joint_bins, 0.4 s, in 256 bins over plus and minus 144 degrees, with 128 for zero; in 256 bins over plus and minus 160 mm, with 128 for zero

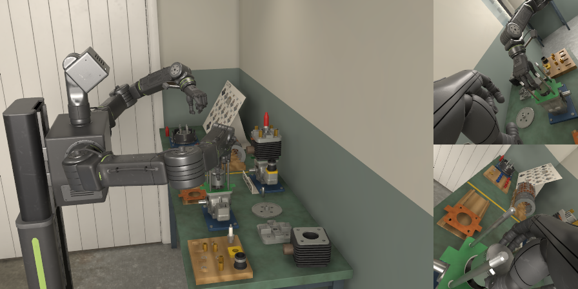R joints 101 35 -97 102 111 -47 -19, 486 6 169, 1 7 -100, 16 98 8, 40, tips 13 10 105, 20 63 106, 5 63 105, -9 36 47, -19 36 42. L joints 105 76 -79 108 131 -66 -33, 449 230 312, 11 -29 -95, -36 88 -31, 20, tips 14 -17 90, 14 -62 92, 5 -36 62, -8 -34 55, -18 -33 50. Torso joints 621. Base. Camera 236 -1392 776, 16 93 -34, 98 -18 -2

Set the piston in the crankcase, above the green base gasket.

128 128 128 128 128 128 128 138 127 112 130 129 135 129 128 136 130 128 128 128 128 128 128 128 128 128 128 128 128 128 63 128 128 128 128 128 128 128 128 128 128 128 128 128 128 128 128 128 128 128
